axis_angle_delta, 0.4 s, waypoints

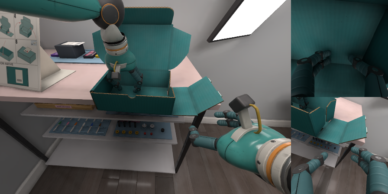R 374 -159 817, 82 3 -57, 22 -94 27, 58, tips 0 -38 146, 12 36 146, -12 37 147. L 543 67 821, 25 -5 -97, 7 100 -4, 42, tips 0 30 145, 12 -29 146, -12 -29 147. Base. Head 0 38. Camera 192 0 1048, 79 0 -61, 0 -100 0

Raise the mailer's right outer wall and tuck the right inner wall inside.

right position: 4.0 -0.8 -2.3; rotation: 0.03 -0.43 -0.90 5.4; gripper: 5.8; thumb: 0.0 0.0 0.0; index: 0.0 0.0 0.0; middle: 0.0 0.0 0.0
left position: -0.2 0.2 -1.7; rotation: 0.95 0.28 -0.13 1.1; gripper: 5.7; thumb: 0.0 0.1 0.0; index: 0.0 -2.4 0.4; middle: 0.0 0.0 0.0
base: 0.1 0.0 0.0
head: 0.1 -0.4
